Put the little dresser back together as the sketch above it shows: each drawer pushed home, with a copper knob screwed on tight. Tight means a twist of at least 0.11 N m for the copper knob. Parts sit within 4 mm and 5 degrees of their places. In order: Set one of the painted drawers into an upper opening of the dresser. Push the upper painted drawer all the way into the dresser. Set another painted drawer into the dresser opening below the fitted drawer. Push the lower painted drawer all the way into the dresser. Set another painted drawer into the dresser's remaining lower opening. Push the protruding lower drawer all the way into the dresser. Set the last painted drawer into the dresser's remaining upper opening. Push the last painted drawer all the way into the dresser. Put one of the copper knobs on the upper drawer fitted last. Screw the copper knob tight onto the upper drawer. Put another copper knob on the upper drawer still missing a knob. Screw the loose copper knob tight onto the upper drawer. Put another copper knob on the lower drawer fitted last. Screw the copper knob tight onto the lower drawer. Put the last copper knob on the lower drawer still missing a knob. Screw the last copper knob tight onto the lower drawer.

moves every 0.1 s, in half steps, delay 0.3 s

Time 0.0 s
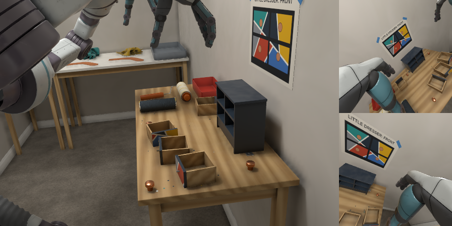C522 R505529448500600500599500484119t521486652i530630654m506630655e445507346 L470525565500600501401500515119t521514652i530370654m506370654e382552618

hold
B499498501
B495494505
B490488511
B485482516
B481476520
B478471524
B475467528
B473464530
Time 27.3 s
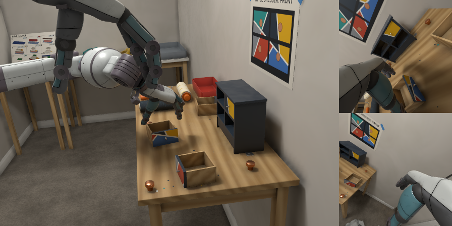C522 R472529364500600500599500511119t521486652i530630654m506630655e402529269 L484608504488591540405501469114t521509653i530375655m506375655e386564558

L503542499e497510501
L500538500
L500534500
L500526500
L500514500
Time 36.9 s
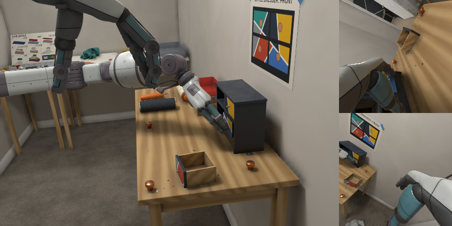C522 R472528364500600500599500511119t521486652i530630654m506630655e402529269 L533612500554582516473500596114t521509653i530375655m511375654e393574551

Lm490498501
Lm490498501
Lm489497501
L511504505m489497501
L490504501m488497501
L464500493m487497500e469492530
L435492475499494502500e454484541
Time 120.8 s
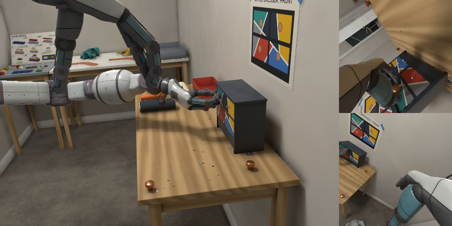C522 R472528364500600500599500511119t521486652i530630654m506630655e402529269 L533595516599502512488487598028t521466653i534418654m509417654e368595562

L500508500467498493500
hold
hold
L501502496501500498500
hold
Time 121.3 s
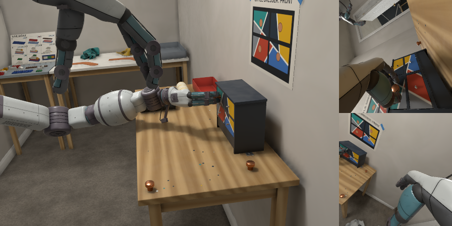C522 R472529364500600500599500511119t521486652i530630654m506630655e402529269 L533596517599501512488535593028t521466653i534418654m509417654e367623548

Lt500498500i500502500m500502500
Lt500496500i500504500m500504500
Lm500504500e502506494
Lt500497500i500504500m500504500
L500500500502500501500t500500501i500504500m500504500e503508492
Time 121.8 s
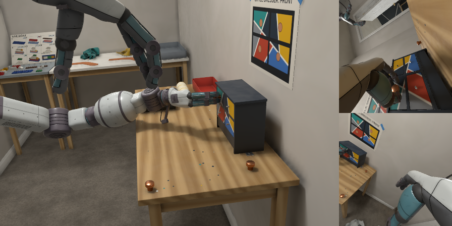C522 R472529364500600500599500511119t521486652i530630654m506630655e402529269 L533596516599500512488534593027t521465653i534419654m509418654e367624547

Lt500498500i499500500m500501500e502502497
L500500500509500501500t501487496i499504498m499505497
L500500500527500503500t502476492i498509497m499509496
L501498498546500506500t503473490i498511496m499512495
L501496498562502507500t502479493i499509497m500510496e503386572
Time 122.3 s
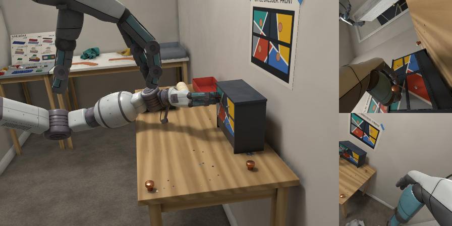C522 R472529364500600500599500511119t521486652i530630654m506630655e402529269 L533596516599500512488533594020t522463654i533423654m509422654e367626545

L501496498570502510500t501479493m500510496
L501498498574502510500t501475492i499510497m500511496
L501498498576500512500t501472490i498511497m499513495
L502498497578500513500t501471488i498512496
L503498495587500514500t501471489
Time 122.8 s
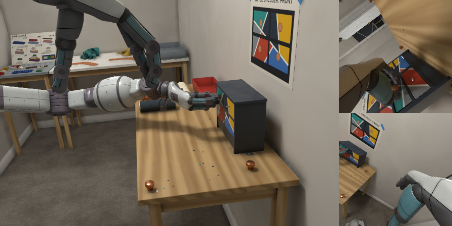C522 R472528365500600500599500511119t521486652i530630654m506630655e402529269 L533595516599499512488485598016t523460653i534425653m509423654e367605559

L503500495600500515500t501472489
L503500495607500515500
L503500495612498516500t501473490i498510497m500512495e554452476
L503500492612498516500t500474491m500511495
L503502492612498516500
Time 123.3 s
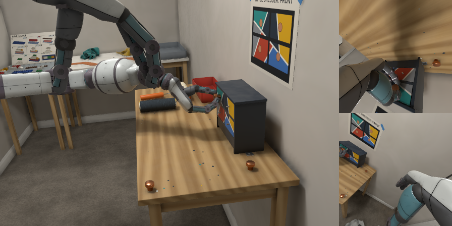C522 R472528364500600500599500511119t521486652i530630654m506630655e402529269 L533595516599499511492418557015t523460653i534426653m508424654e373582563

L504502493606498514500t500475491e561460461
L504504493599498512500t500476492i499509497m500510496e556460462
L503504492595498512500t499477492i499508497
L502504494599498512500
L503506495606498514500t499478492
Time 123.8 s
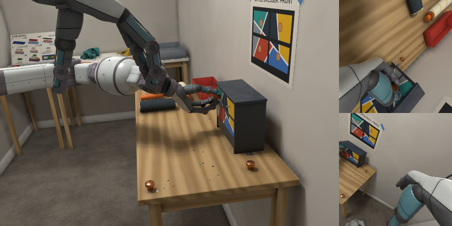C522 R472529364500600500599500511119t521486652i530630654m506630655e402529269 L533594516599499511503407464015t523460653i533426654m508423654e386571557

L503506495610498514500
L503508495611498513500e537480465
L502508497611498513500t499476492i498509497e532478469
L502508497605500511500t499476491m499511495e526480474
L501506498567500508500
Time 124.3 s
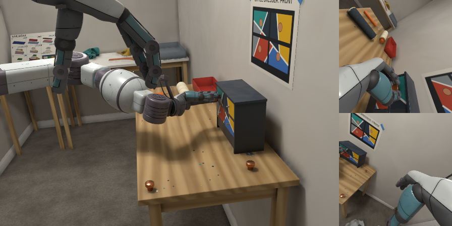C522 R472528364500600500599500511119t521486652i530630654m506630655e402529269 L533594515599500511511474404016t522460653i534426654m509423654e397566548

L501506498527500503500
Lt499475491i498510497m500512495
hold
Lt500481493i498508497m500510496
Lt500493498i500503499m500503499
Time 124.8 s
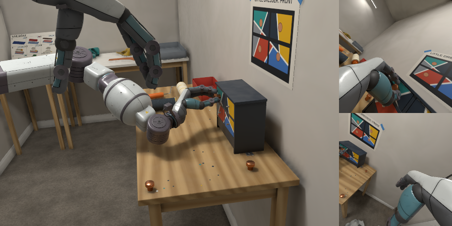C522 R472528364500600500599500511119t521486652i530630654m506630655e402529269 L533595515599499511511534407015t522460652i534425654m508423654e402561544

L501506498496500502500t500501500i500499500m499500500
L501506498490500501500m499499500
L501504498479500499500t500501500i500499500
L501504498448500495500i500499500m500499500
L501504498416500490500t500503500i500497500m500497500
L500502500398500488500i499497500e476520522
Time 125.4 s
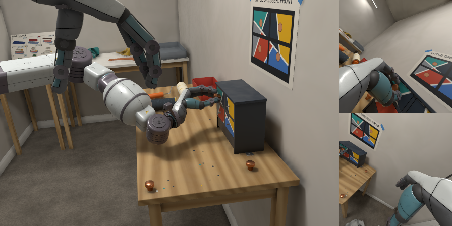C522 R472528364500600500599500511119t521486652i530630654m506630655e402529269 L533595515599499511511532406019t522462653i534424654m508421654e402561544

L500502500395500489500
L500498500395500489500i499499499m500500499
L500498500395502489500m500501500
L499496502395502489500t500501500i500499500m501500500e456512538
L499498502395502489500
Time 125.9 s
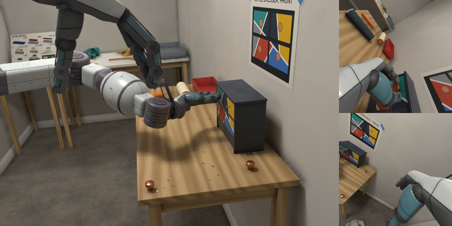C522 R472528364500600500599500511119t521486652i530630654m506630655e402529269 L533595515599499512510462408025t522465653i533420654m508418654e397566548

L499498502397502490500t499502500
L501498503398502488500i500499501
L501500503396502487500
L499502502396504487500m500499500e445528533
L499502504396504487500t500500501
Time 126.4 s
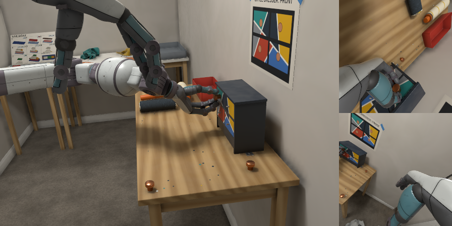C522 R472529364500600501599500511119t521486652i530630654m506630655e402529269 L533595515599499513502402478027t522466653i533418654m509418654e387571557

L499500504403504487500
L499502504437502490500
hold
hold
hold
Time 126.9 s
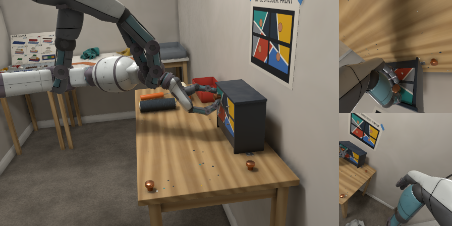C522 R472528364500600500599500511119t521486652i530630654m506630655e402529269 L533595515599501513492425565029t521467653i533417655m509417654e374580564

hold
hold
hold
hold
L500500500t500497500i500502500m500501501
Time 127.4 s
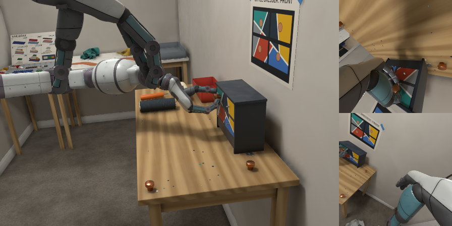C522 R472529364500600500599500511119t521486652i530630654m506630655e402529269 L533595516599500512491432573029t521467654i533417655m509417654e372582564

Lt500494500i500506500m500504501
Lt500494500m500505500
Lt500499500i500506500m500506500
Lt500496499i500502499m500502499
L500502500502500501500t501486496i499506498m500505498
Lt502476493i499509497m500508496
L500500500506500502500t503474491i499510496m499510495
L500502500522500503500t503474491i499512496m499511495
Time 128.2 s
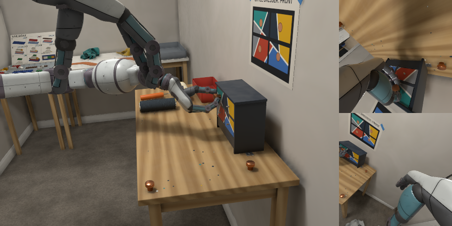C522 R472529364500600500599500511119t521486652i530630654m506630655e402529269 L533595516599500512491432572020t521464654i533423655m509422655e372582564

L501502498540500505500t503476492
L502502497555500507500i498511497
L502502497567500510500m500511496
L502502497574500510500e538468482
L502502497570498510500t502478493i498509497m500509497
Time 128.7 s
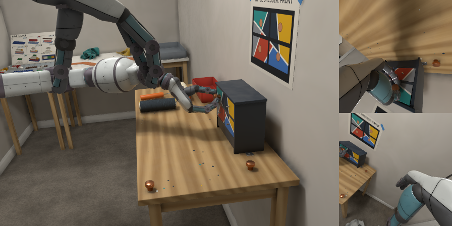C522 R472528364500600500599500511119t521486652i530630654m506630655e402529269 L533595516599499512492421561016t522460653i534425654m508423654e374580564

L503502499544498505500t501479493i498508497
L503502499518498502500t500481494m500508497
Lt500482495i498508498m500507497
Lt499483495i499507498
L501502498505500503500m500506497
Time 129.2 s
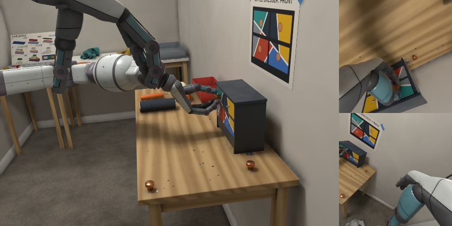C522 R472529364500600500599500511119t521486652i530630654m506630655e402529269 L533595516599499512498401510016t523461653i534425654m509424654e381574560

L503502499530500505500t499484495
L503504499555500507500
L501504498564500508500t499485495i498506498m500505498
L501504498564500508500t498484495m500505498
L501504498562500507500t497483495i498507498e531482478
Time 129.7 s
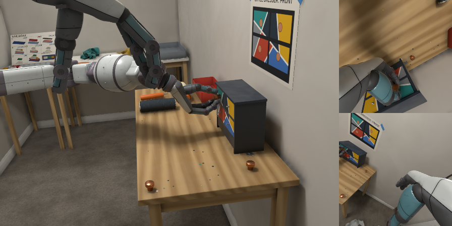C522 R472528364500600500599500511119t521486652i530630654m506630655e402529269 L533595516599500512500400501016t523461653i534425654m509424654e383573559

L503502499558498507500t496481494i499509497m500506498
L503502499537498505500t495480494i499510497
Lt494481494
Lt493481494
hold
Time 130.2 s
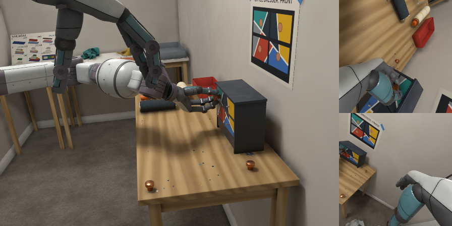C522 R472528364500600500599500511119t521486652i530630654m506630655e402529269 L533595515599499511505414449016t526460653i533424655m509425654e390569554

Lt494487496i499507498m500504498
Lt498496499i500502500m500501500
Lt500501500i500499500m500499500
hold
L502502501503500499500t499500500i500499500m500499500
Lt499500500i500499500m500499500
Lt499502500i500496500m500496500
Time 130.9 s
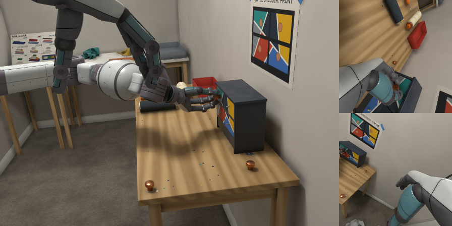C522 R472528364500600500599500511119t521486652i530630654m506630655e402529269 L533595515599500512506418444018t527462654i534423655m509424654e391569553

Lt497506499i500493500m500492500
L498502499t495511499i500491500m500490500
L494500498502500501500t495512499i500490500m500490500
L488500500t497507500
L473498497500500500500
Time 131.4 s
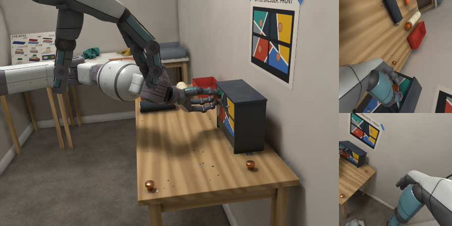C522 R472529364500600500599500511119t521486652i530630654m506630655e402529269 L533595515599499512506418443028t526466653i534418655m509418654e391569553

L456498495496500499500
L436490492485500497500
L426480490473500497500
L438468488457500496500
L462462485447500494500e456490531
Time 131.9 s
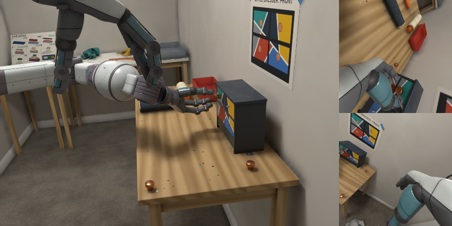C522 R472529364500600501599500511119t521486652i530630654m506630655e402529269 L526595514599500512506417444045t522475653i534409655m509410654e388569556

L482464484439500494500e462492525
L489470483437500494500e468496520
L492474483437500494500
L495476482437502494500
L499476483437502494500
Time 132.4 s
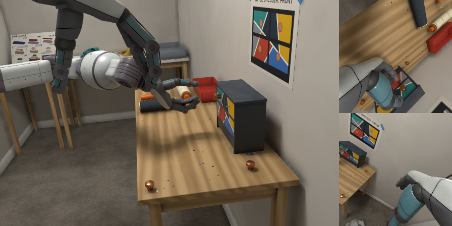C522 R472528364500600501599500511119t521486652i530630654m506630655e402529269 L515587511599500513502401484045t522475653i534409655m509410654e377568564

L503478481436500496500
L504482479436500496500
L504482479436498496500
L506484480436498496500
L507484478436498496500e485516505
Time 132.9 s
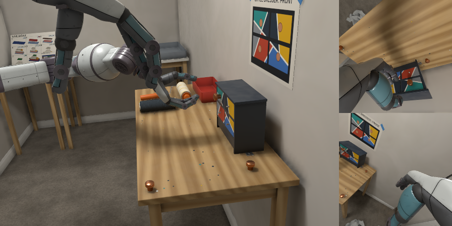C522 R472528364500600500599500511119t521486652i530630654m506630655e402529269 L514581506599503513498408539045t522475653i534409655m509410654e370570567

L510486478437498497500
L511486476437496497500
L511488476436496499500
L514488475436494499500
L515490477438492500500
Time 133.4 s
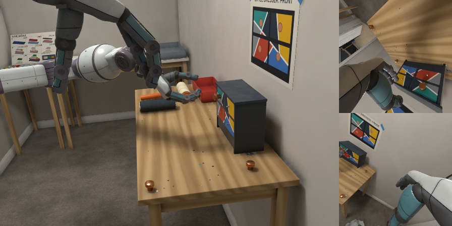C522 R472528364500600500599500511119t521486652i530630654m506630655e402529269 L515577500599508513494443582045t522475653i534409655m509410654e366574569

L515492474438492500500
L516492472438492500500
L517492470438490503500
L518494469439488506500
L521494468439486506500
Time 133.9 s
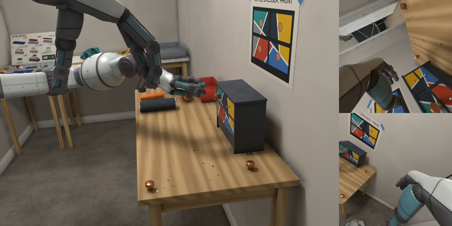C522 R472529364500600500599500511119t521486652i530630654m506630655e402529269 L519575494598517513488496599045t522475653i534409655m509410654e367584567

L522496467441484507500
L524496468442482508500
L525496469441480509500
L526498467442478512500
L526502467445474514500e550604358
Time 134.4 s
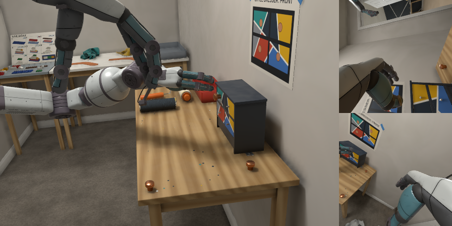C522 R472529364500600500599500511119t521486652i530630654m506630655e402529269 L523574485595530511475547585045t522475653i534409655m509410654e373606555

L527502465449472517500e552582355
L530502465452472519500
L532506461452472522500
L535510458455468525500e560524343
L537512455457466529500e562490387
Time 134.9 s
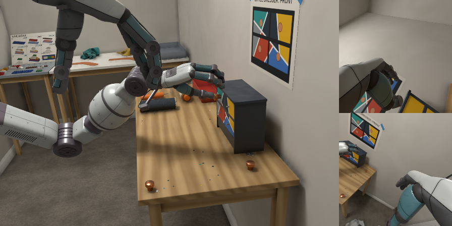C522 R472529364500600500599500511119t521486652i530630654m506630655e402529269 L530574478587548510453576546045t522475653i534409655m509410654e385633522

L540514454461466534500e565456437
L543520456465466539500e568430473
L547528454469466544500e574410489
L547536454474468547500e577394495
L548548455479472553500e575384494
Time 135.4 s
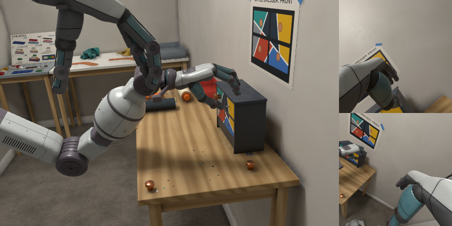C522 R472529364500600500599500511119t521486652i530630654m506630655e402529269 L539579467569572508428569500045t522475653i534409655m509410654e400636492

L549558458484476557500e572380478
L545574465488482554500e559402453
L538588467490488551500e545424434
L525592476494494542500
L516580487496498528500
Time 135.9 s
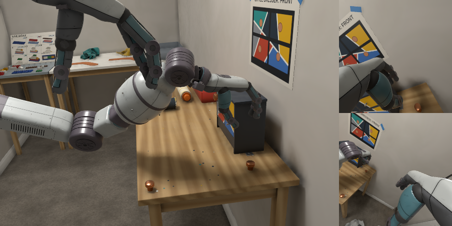C522 R472529364500600500599500511119t521486652i530630654m506630655e402529269 L549593455528596504409528468045t522475653i534409655m509410654e419609488

L508562495497500515500
L504544498
L501524498502502501500
hold
L498500499500500500500
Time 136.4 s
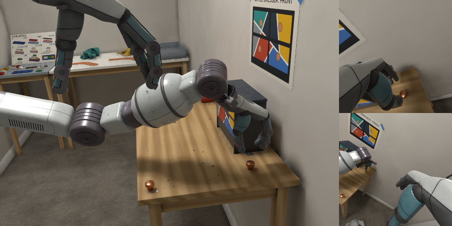C522 R472529364500600500599500511119t521486652i530630654m506630655e402529269 L553613451500600500407500463045t522475653i534409655m509410654e426597476

hold
L500502500
hold
hold
hold
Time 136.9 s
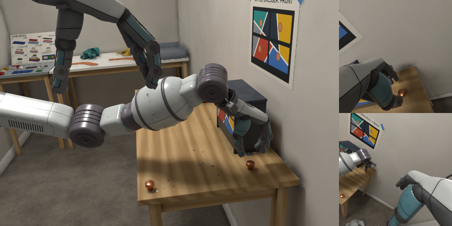C522 R472529364500600500599500511119t521486652i530630654m506630655e402529269 L553615451500600500407500464045t522475653i534409655m509410654e425599476

L500498500
L500496500
hold
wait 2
L501518503
L501536503501500498500
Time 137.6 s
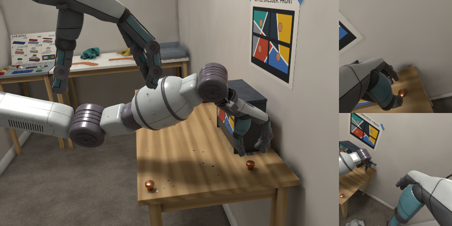C522 R472529364500600500599500511119t521486652i530630654m506630655e402529269 L553615450500600500407500464045t522475653i534409655m509410654e426598476

L501546503
L502542501
L499538502
L500532500
L500516500
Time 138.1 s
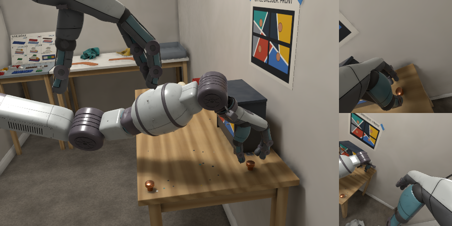C522 R472529364500600500599500511119t521486652i530630654m506630655e402529269 L553622451500600500407501464045t522475653i534409655m509410654e424602476

L500506500
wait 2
Lt499496500i500504500m500502501
Lt499492500i500507500m500506501
Lt500489500i500510500m500509500
L500500500500502500500t500489500i500511500m500511500
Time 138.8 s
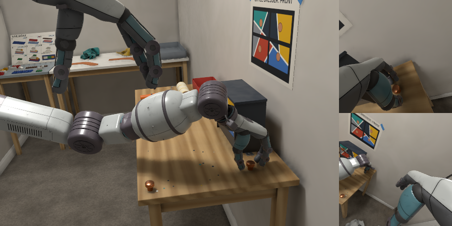C522 R472529364500600500599500511119t521486652i530630654m506630655e402529269 L553627451501600500407501464045t522475653i534409655m509410654e423605476

Lt500490500i500506500m500507500
Lt500497500i500506500m500505500
Lt500501500i500501500m500501500
Lt501491497i499507498m500506498
Lt503478492i498511496m500510495
